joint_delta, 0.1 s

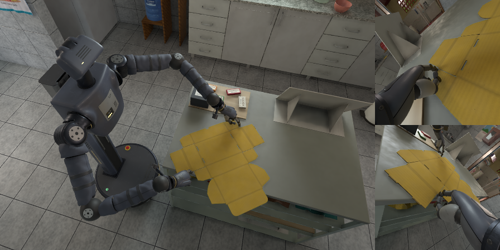R joints 37 45 -42 101 67 -57 -15, 550 -171 871, 7 8 -99, 64 76 11, 0, tips 33 78 95, 29 110 122, 6 40 64, -10 38 59, -22 37 54. L joints 80 38 -100 70 50 -45 62, 720 269 872, 9 1 -100, -99 -13 -9, 0, tips 33 -78 95, 30 -111 121, 6 -40 64, -10 -38 59, -22 -37 55. Torso joints 699. Base. Camera 678 -565 2002, -15 54 -83, 96 27 1

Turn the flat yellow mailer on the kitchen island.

R480527516497536522464500t500501500i500498501m500500500r500500500l500500500 L506531496584482449546500t500500500i499504501m500500500r500500500l500500500
